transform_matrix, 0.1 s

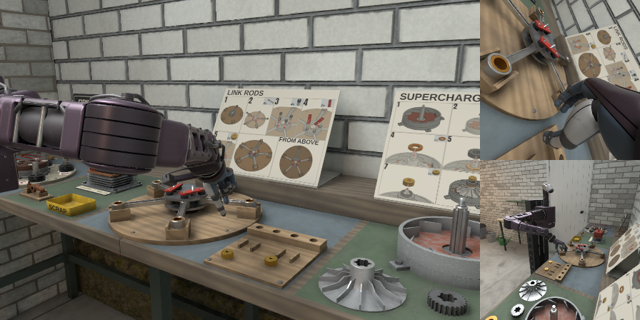R 461 -282 91, 32 -10 -94, 68 72 16, 38, tips 13 14 104, 20 66 105, 5 64 105, -8 34 55, -18 33 50. Base. Camera -120 -917 384, 69 69 -22, 70 -71 -1
matrix: -0.662 0.677 0.321 0.461 0.688 0.719 -0.096 -0.282 -0.296 0.157 -0.942 0.091; gripper: 0.038; thumb: 0.013 0.014 0.104; index: 0.020 0.066 0.105; middle: 0.005 0.064 0.105; ring: -0.008 0.034 0.055; little: -0.018 0.033 0.050
base: 0.000 0.000 0.000

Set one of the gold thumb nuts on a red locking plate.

matrix: -0.556 0.823 0.117 0.427 0.824 0.564 -0.054 -0.336 -0.110 0.067 -0.992 0.080; gripper: 0.033; thumb: 0.013 0.019 0.103; index: 0.020 0.061 0.104; middle: 0.005 0.062 0.104; ring: -0.008 0.034 0.054; little: -0.018 0.033 0.049
